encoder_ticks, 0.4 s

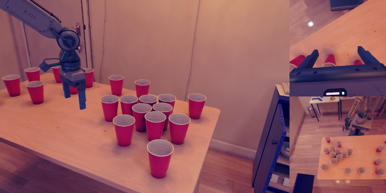R joints 22 14 4 116 -1 51 -17, 460 -133 240, 0 0 -100, 0 100 0, 110. Torso joints 485. Base. Camera 133 -866 620, 62 66 -43, 74 -67 3
2296,2203,2091,3363,2035,2626,1850,110,485,0,0,2048

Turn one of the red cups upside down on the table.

2371,2216,2101,3375,2031,2505,1617,110,485,0,0,2048
